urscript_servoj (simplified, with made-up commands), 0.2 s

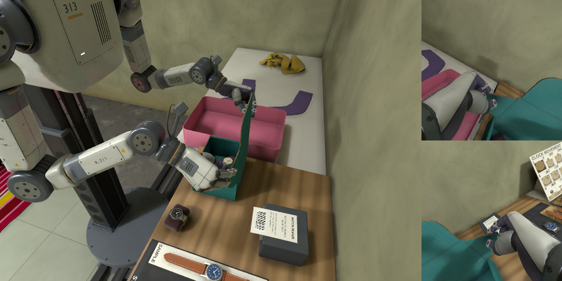R joints -3 9 -19 121 -14 -56 90, 540 -113 982, 58 58 -57, 71 -71 0, 0, tips 16 39 124, 23 51 124, 6 43 70, -10 40 63, -21 40 56. L joints -5 12 -11 122 1 -52 79, 539 151 982, 54 -62 -57, -76 -65 0, 0, tips 14 -39 124, 17 -53 124, 6 -44 70, -10 -40 63, -21 -39 57. Torso joints 800. Base. Camera 613 -511 1443, -23 71 -66, 95 31 1
right: servoj([-0.0490, 0.1614, -0.3301, 2.1166, -0.2363, -0.9848, 1.5691])
right: rq_move(255)
right: set_thumb([0.016, 0.039, 0.124])
right: set_index([0.023, 0.051, 0.124])
right: set_middle([0.006, 0.043, 0.070])
right: set_ring([-0.010, 0.040, 0.063])
right: set_little([-0.021, 0.040, 0.056])
left: servoj([-0.0842, 0.2130, -0.1833, 2.1291, 0.0160, -0.9117, 1.3766])
left: rq_move(255)
left: set_thumb([0.014, -0.039, 0.124])
left: set_index([0.017, -0.053, 0.124])
left: set_middle([0.006, -0.044, 0.070])
left: set_ring([-0.010, -0.040, 0.063])
left: set_little([-0.021, -0.039, 0.057])
set_torso([0.800])
set_base([0.000, 0.000, 0.0000])

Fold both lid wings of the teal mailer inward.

right: servoj([-0.0558, 0.0983, -0.4118, 2.1173, -0.5077, -1.0889, 1.7647])
right: set_thumb([0.018, 0.057, 0.117])
right: set_index([0.019, 0.036, 0.117])
right: set_middle([0.006, 0.043, 0.067])
right: set_ring([-0.010, 0.040, 0.060])
right: set_little([-0.021, 0.040, 0.054])
left: servoj([-0.1116, 0.1032, -0.2279, 2.1486, -0.2744, -0.9681, 1.5389])
left: set_thumb([0.017, -0.057, 0.117])
left: set_index([0.019, -0.038, 0.118])
left: set_middle([0.006, -0.044, 0.067])
left: set_ring([-0.010, -0.040, 0.060])
left: set_little([-0.020, -0.039, 0.055])
set_base([0.000, 0.000, 0.0002])
